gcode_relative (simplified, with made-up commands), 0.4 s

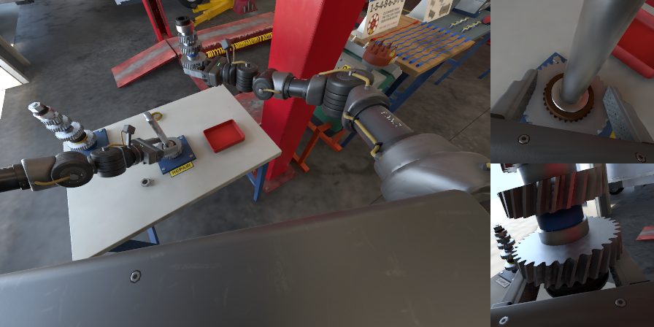R 748 70 276, 50 87 1, 87 -50 -1, 63. L 567 231 79, 64 -54 -55, -64 -77 0, 75. Base. Camera 120 -11 612, 49 -9 -87, -17 -98 0

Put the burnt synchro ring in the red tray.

T1 G91 G1 X12.0 Y-12.0 Z0.5 A0.0 B0.0 C0.0 S52.9
T2 G91 G1 X1.9 Y-1.2 Z-2.7
